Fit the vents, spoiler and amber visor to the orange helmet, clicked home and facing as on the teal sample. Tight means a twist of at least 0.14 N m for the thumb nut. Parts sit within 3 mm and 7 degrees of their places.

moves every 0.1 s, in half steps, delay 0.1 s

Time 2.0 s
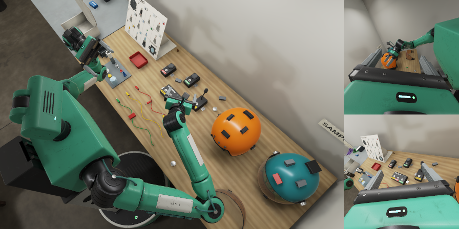C563 R479728392511544589595520478110e504746265 L405674398571507430435543437110e350759457

R355616553486456490500e494518568
R354612537488456490500e492514565
R356608523490458490500e491512563
R361602508490460490500e491510559
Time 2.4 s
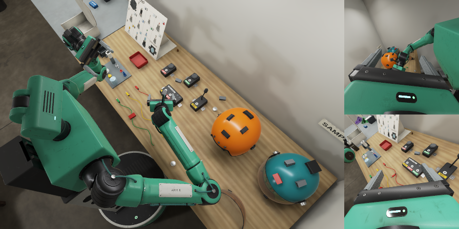C563 R449753404487552584599512508110e502751280 L405674398571506430435543437110e350759457

R369596496492460487500e490506557
R382588488492462489500e491504550
R392582477494464491500e492502544
R407572473494468491500e491500540
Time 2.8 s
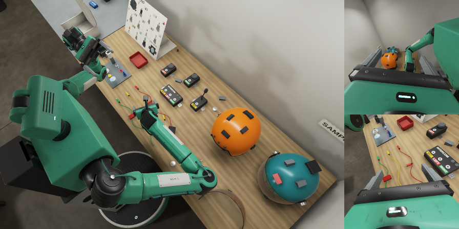C563 R422773403469559575594505535110e500753292 L405674398571506430435543437110e350759457

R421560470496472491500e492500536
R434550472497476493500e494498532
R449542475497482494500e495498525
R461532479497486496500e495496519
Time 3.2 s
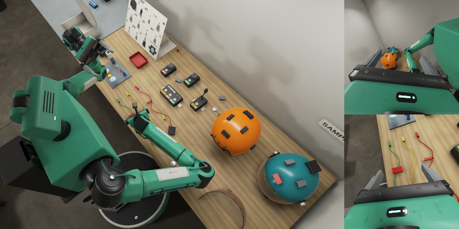C563 R406786398459563566585501552110e498754299 L405674398571506430435543437110e350759458

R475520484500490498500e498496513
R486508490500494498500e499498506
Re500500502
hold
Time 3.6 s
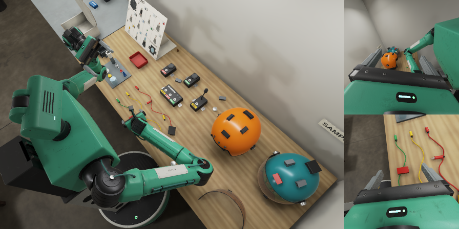C563 R402790396456564563582500557110e497754302 L405674398571506430435543437110e350759457

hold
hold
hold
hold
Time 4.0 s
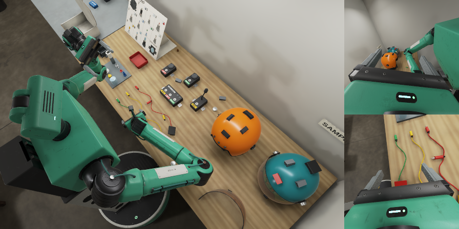C563 R402790396456564563582500557110e497754302 L405674398571506430435543437110e350759457

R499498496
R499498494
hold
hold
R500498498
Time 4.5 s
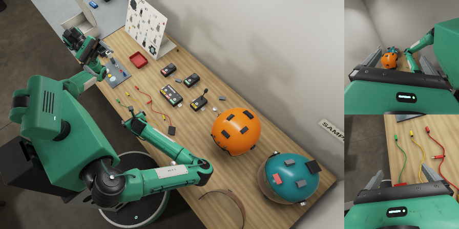C563 R402790395456564563582500557110e497754302 L405674398571506430435543437110e350759457

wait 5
R502496489
R507492480498498498489
R514492465495498497500
R520494454495496497488e525470473
R523498447493496497500e528466466
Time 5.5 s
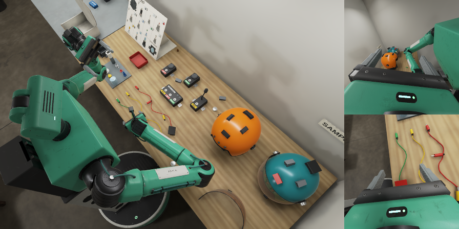C563 R403789391457566561582500558099e499752299 L405674398571506430435543437110e350759457

R521502449493496495496e522470467
R513504461495496495500e516480475
R507506474e509488484
R504504487498498498500e505492495
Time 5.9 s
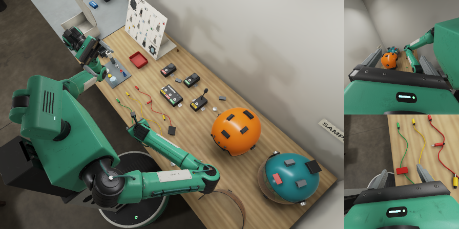C563 R407789382457570557580500560084e503747293 L405674398571506430435543437110e350759457

hold
hold
hold
L499498496
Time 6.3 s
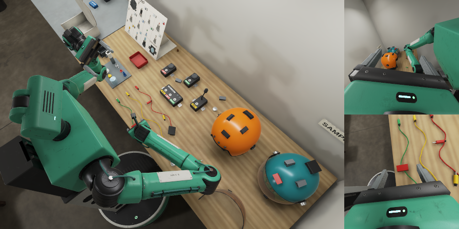C563 R408790380457571556579500561084e504746292 L405674398571506430435543437110e350759457

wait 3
R498504500500500500497
R494512503
R491522508500500500494
R488530512500500500489
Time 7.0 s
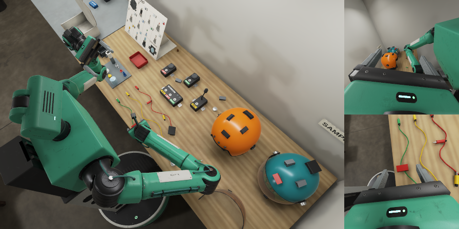C563 R407791381457571556579500561081e503747293 L405674398571506430435543437110e350759457

R486536515
R486536515
R488530510e488516512
R489522508e492510512
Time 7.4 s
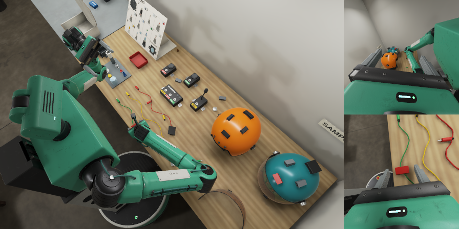C563 R405799384457571556579500561070e500752295 L405674398571506430435543437110e350759457

R493514505
R496508503
hold
hold
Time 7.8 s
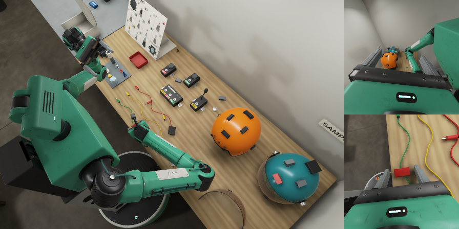C563 R403803386457571556579500561070e498754297 L405674398571506430435543437110e350759457

R500498498500500500460
R500498498500500500460
R500498498500500500460
R500498498502500500460
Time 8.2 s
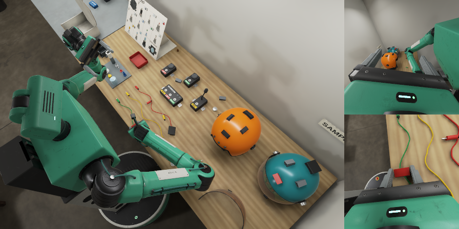C563 R403803386457571556579500561042e498754297 L405674398571506430435543437110e350759457

R500500498502500500490
R500500498500500500490
R500500498500500500490
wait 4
R500492498
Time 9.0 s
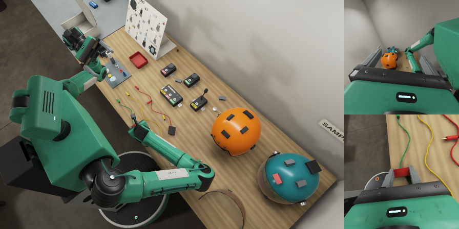C563 R404803386457570556579500561042e498755296 L405674398571506430435543437110e350759457

R500484498
R501472496497496496500
R507464493495492493500
R522456488490486488500e536420538
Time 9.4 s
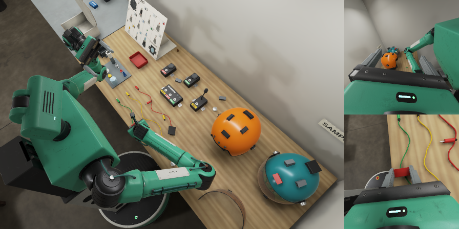C563 R404799385457572554578500562042e499753298 L405674398571506430435543437110e350759457

R537452481485478485500e544386541
R558450473482472481500e548360530
R575450466482468479500
R588448461482468481500
